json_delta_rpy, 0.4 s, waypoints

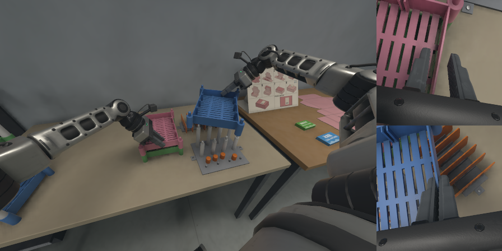R 518 -472 236, 48 47 -74, 71 -71 0, 3. L 502 -138 92, -16 -55 -82, -96 27 0, 24. Base. Head -30 37. Camera 115 -44 470, 69 -40 -61, -50 -86 0

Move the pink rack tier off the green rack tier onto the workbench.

{"right": {"position": {"x": -0.4, "y": 0.3, "z": 0.9}, "rotation": {"roll": 0.4, "pitch": 0.2, "yaw": 0.0}, "grip": 0.00}, "left": {"position": {"x": 0.1, "y": -0.4, "z": -11.3}}, "base": {"forward": 0.1, "left": 0.0, "turn_left": 0.0}}
